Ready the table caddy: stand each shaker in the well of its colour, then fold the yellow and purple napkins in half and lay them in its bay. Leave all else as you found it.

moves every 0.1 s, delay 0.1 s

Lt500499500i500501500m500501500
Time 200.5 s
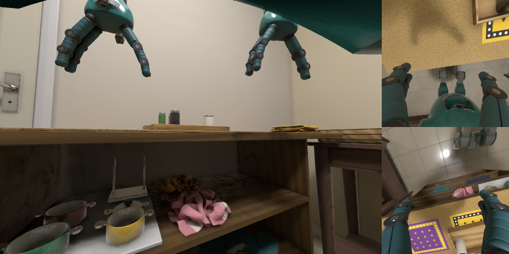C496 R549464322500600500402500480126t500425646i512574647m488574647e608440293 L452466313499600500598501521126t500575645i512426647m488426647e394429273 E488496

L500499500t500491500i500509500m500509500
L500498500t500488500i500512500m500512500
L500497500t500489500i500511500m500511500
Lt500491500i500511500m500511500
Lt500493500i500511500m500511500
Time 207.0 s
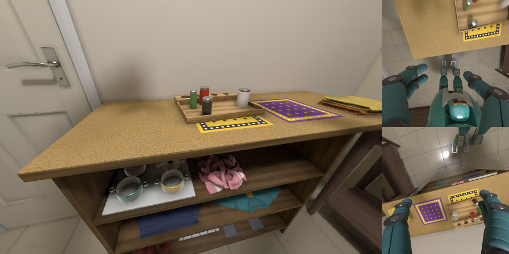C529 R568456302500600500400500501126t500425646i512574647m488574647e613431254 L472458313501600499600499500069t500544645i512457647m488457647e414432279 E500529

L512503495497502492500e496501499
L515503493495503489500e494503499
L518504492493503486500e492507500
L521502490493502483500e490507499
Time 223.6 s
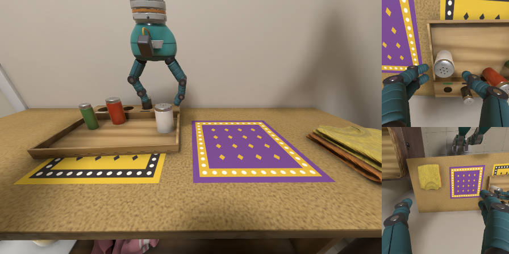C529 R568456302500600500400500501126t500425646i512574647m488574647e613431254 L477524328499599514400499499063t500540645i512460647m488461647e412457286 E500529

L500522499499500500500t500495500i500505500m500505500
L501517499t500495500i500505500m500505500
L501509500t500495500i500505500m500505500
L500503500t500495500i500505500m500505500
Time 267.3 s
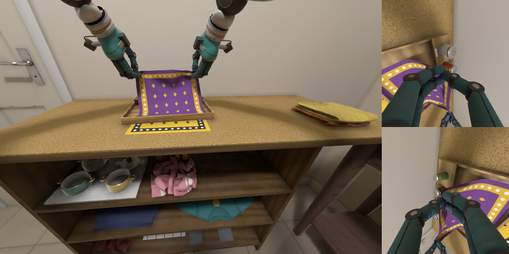C529 R502515379470574560527567431000t500492646i512502648m488503648e569462289 L446513372513573567506432573000t500502643i512492644m488494646e391462276 E500529

hold
hold
hold
R499500502 L498500505
R497500504 L496500510e504498503
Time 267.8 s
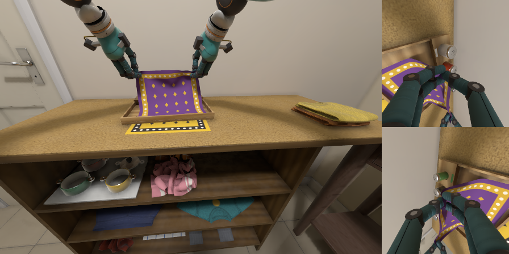C529 R502515379470574560527567431000t500492646i512502648m488503648e569462289 L446513372513573567506432573000t500502643i512492644m488494646e391462276 E500529

R496500506 L495500512e506498504
R495500506 L495499512
R496499505 L495499512
R496501503 L496501510
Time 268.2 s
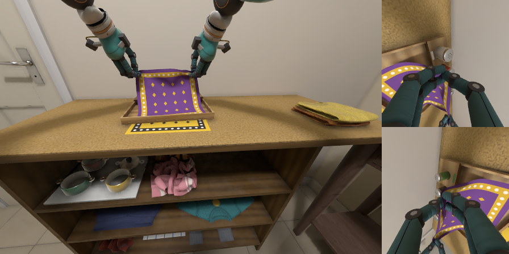C529 R501515381470574560527567431000t500492646i512502648m488503648e566463290 L444512377513573567506432573000t500502643i512492644m488494646e393461277 E500529

R498500502 L498500506
hold
hold
R500500500 L500500500
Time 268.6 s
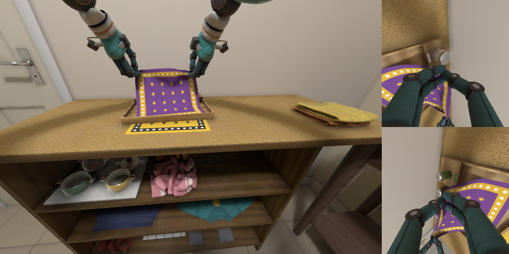C529 R500515382470574559527567431000t500492646i512502648m488503648e565463290 L443513379513573567506432573000t500502643i512492644m488494646e395462278 E500529

hold
hold
hold
hold
hold
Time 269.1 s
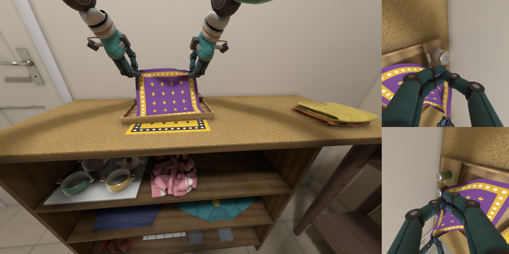C529 R500515382470574560527567431000t500492646i512502648m488503648e565463290 L443513379513573567506432573000t500501643i512492644m488494646e395462278 E500529

hold
hold
hold
hold
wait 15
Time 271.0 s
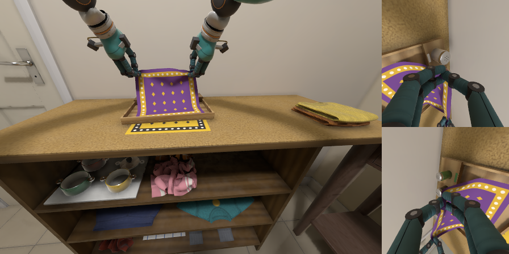C529 R500515382470574560527567431000t500492646i512502648m488503648e565463290 L443513379513573567506432573000t500501642i512492644m488494646e395462278 E500529

hold
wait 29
R502505497499500500500 L502505493499500500500
R503510494498500500500 L504511486498500499500
R505514491496500499500 L505516480497500499500
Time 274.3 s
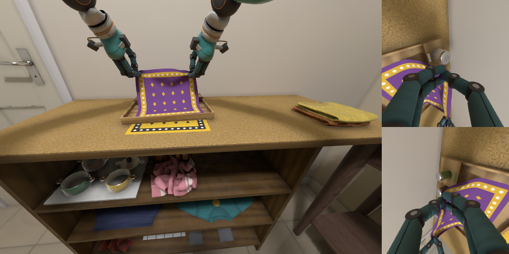C529 R500516382470575559527566430000t500492646i512502648m488503648e565463290 L444513378513574566506433574000t500501642i512492644m488494646e395462278 E500529

R505515490496500499500 L507517477496500500500
R505517489496500500500 L507518476495500500500
R505518488495500500500 L507518477495500499500
R505517487495500499500 L506519477495500499500
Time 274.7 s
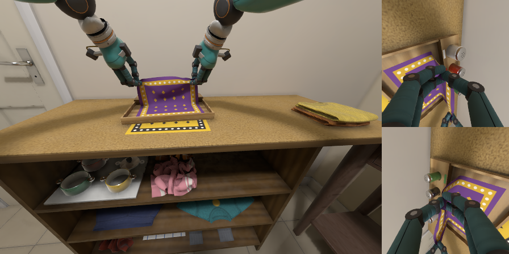C529 R502522377470578555528562427000t500492646i512502648m488503648e568466290 L446520369514577562505437577000t500501642i512492644m488493646e391463276 E500529

R505516486495500499500 L506518479495500499500
R505517485494500499500 L505518480494500499500
R504518484494500499500e505501499 L504518481494500499500
R503517484494500499500 L503518482494500500500
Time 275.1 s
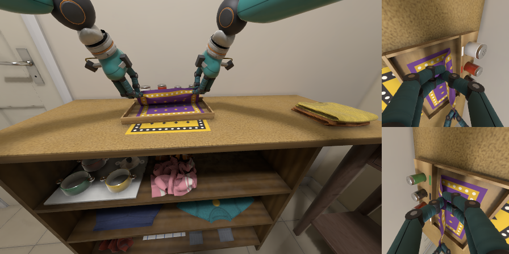C529 R504530371471583549528556422000t500492646i512502647m488503648e571468289 L449529359515581556504443582000t500501642i512492644m488494646e389466275 E500529

R503515484494500499500 L503517483494500500500
R503514486495500499500 L503515486495501499500
R502511489496500499500 L503512489496500499500
R501507494 L501506494
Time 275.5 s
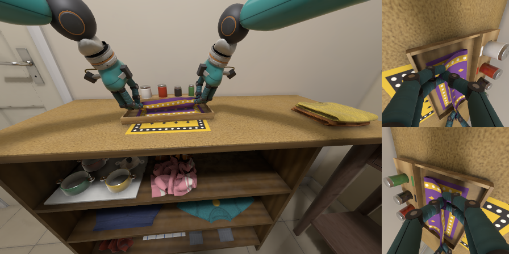C529 R506537364472586542529549418000t500492647i512502647m488503648e573469288 L450536352516586549504450586000t500501642i512492644m488494646e388468274 E500529

R500503498499500500500 L500502498499500500500
hold
L500500500
hold
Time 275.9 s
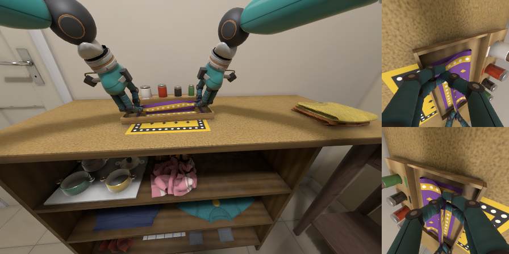C529 R506539363473587540529547417000t500492647i512502647m488503648e574470288 L450538350516587547504451587000t500501642i512492644m488494646e388468274 E500529

hold
R501499499502500500500t500510495i500493496m500492496 L500500499502500500500t500498500i500501500
R501498498505500501500t500498498i500506499m500505499 L499499498505500501500t500505501i500497501m500500499
R502498498506500501500t500480500i500518500m500518500 L498499498506500501500t500515503i500490502m500491500
R503498497506500501500t500476500i500531500m500532500 L499498497506500501500t500518503i500487502m500486501
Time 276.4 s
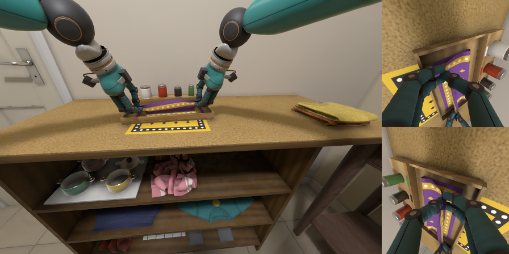C529 R506538362472585544529551419000t500491646i512504647m488504647e575469288 L450537350515584551504447585000t500502643i512491645m488493646e387468273 E500529

R504497494505500501500t500475500i500527500 L498497494504500500500t500519502m500485500
R506495490t500484499i500522499m500521499 L498495491503500500500t500510500m500491500e493494494
R508494486502500500500t500491499 L497494487t500505500m500496500
R509491484i500506500 L496493484501500501500
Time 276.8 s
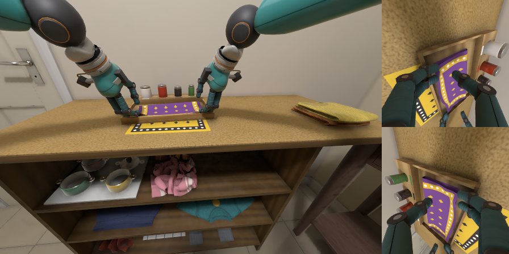C529 R508536359471582549528556422052t500465646i512533647m488534647e581468286 L449536347515581556504443582025t500522645i512479647m488479646e384468271 E500529

R508485484499500500500 L496490483
R504479485498500499500 L498484484499500500500
R491485483503502498500 L504479490494498500500
R478496482509503497500 L512480496489496501500
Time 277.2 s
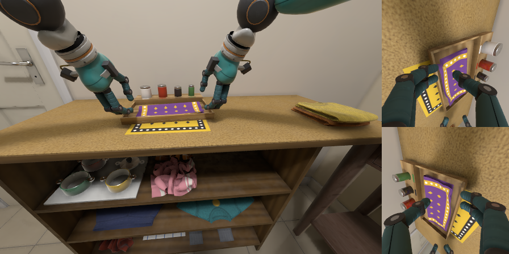C529 R510529352472582550528556422058t500462645i512537647m488537646e587463284 L448530340514582556504443582026t500522645i512479647m488479647e380464267 E500529

R475504485510503497500 L520490503486494502500
R480507491509503498500 L525501507485492503500
R489505495 L527507508485491504500
R496501498502501500500 L527507508485491504500
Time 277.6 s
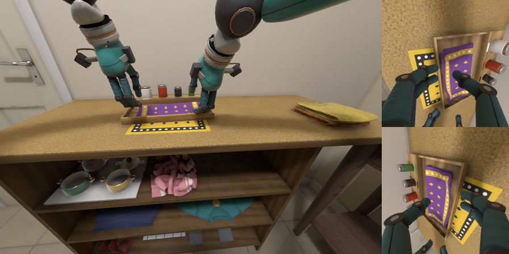C529 R501531347477576561527565429058t500462645i512537647m488537646e582465286 L457527341507592539497461592027t500522645i512479647m488479647e390461275 E500529

R500499500 L527509508485491503500
L525513507486492503500
L515518504492495502500
L506519502497498501500
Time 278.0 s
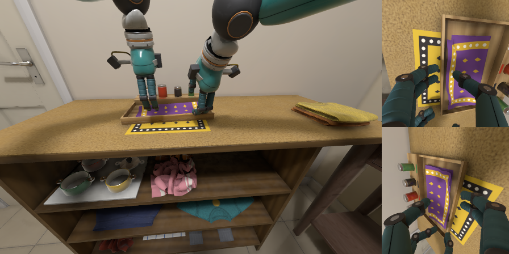C529 R501531347478575562527566430058t500462645i512537647m488537646e581465286 L467532344498598519487481597027t500522645i512479647m488479647e409464285 E500529

L500513501
hold
hold
hold
hold
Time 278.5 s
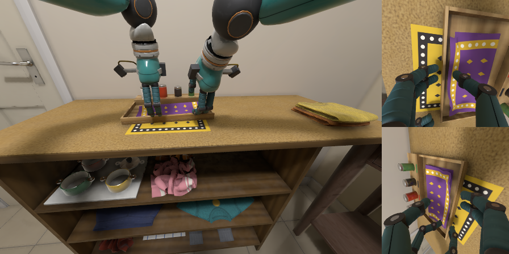C529 R501530347478575562527566430058t500462645i512537647m488537646e581465286 L468537344498598518486482597027t500522645i512479647m488479647e413467287 E500529

L499507499t500496500i500505500m500504500
L499514499t500495500i500506500m500505500
L500517499t500495500m500505500e501505501
L500514500501500500500t500495500i500506500m500505500
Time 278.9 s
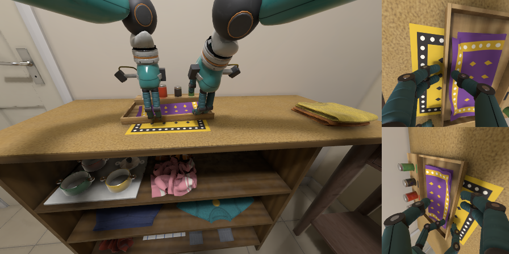C529 R501531347478575562527566430058t500462645i512537647m488537646e581465286 L468541344498598518486482597019t500519645i512483647m488482647e413468287 E500529

L500510500t500495500i500506500m500505500
L500505500t500495500i500506500m500505500
Lt500495500i500506500m500505500
Lt500495500i500506500m500505500
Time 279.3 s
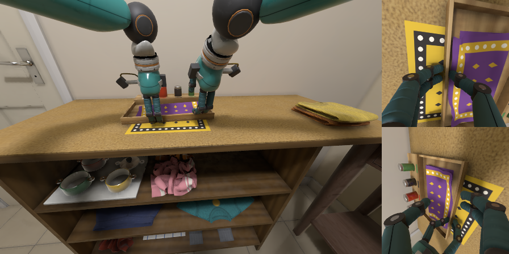C528 R501530347478575562527566430058t500462645i512537647m488537646e581465286 L468544344498598519486481597009t500514646i512489647m488487647e413469287 E500529

Lt500495500i500501500m500505500
Lt500499500i500503499m500501500
Lt500490496i500511496m500508497
Lt500481490i500518492m500516493
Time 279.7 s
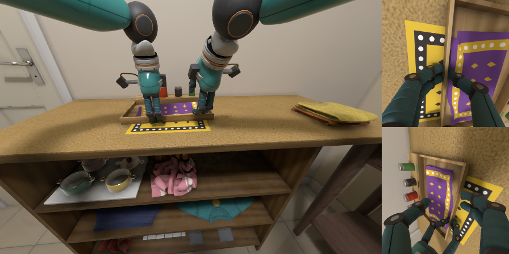C528 R501530347478575562527566430058t500462645i512537647m488537646e581465286 L468544344498598519486481597005t500512646i512490648m488490647e413469287 E500529

Lt500474485i500523488m500521489
R500501501 Li500522489m500520490
R499508503 Lm500519490
R499516504
